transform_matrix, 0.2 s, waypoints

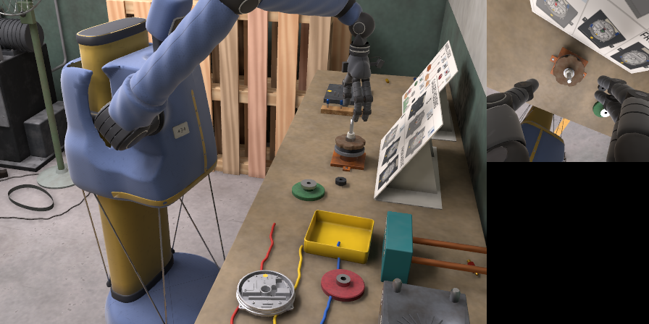R 651 220 195, 0 0 -100, 61 -79 0, 107, tips 0 -65 177, 15 64 178, -15 63 178. Base. Camera 1079 -1311 820, -42 78 -47, 88 48 -1
matrix: 0.795 0.607 -0.001 0.651 0.607 -0.795 0.003 0.220 0.001 -0.003 -1.000 0.195; gripper: 0.107; thumb: 0.000 -0.065 0.177; index: 0.015 0.064 0.178; middle: -0.015 0.063 0.178
base: 0.000 0.000 0.000

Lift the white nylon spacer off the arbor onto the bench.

matrix: 0.795 0.607 0.001 0.651 0.607 -0.795 0.003 0.220 0.003 -0.001 -1.000 0.188; gripper: 0.101; thumb: 0.000 -0.060 0.177; index: 0.015 0.061 0.178; middle: -0.015 0.060 0.178
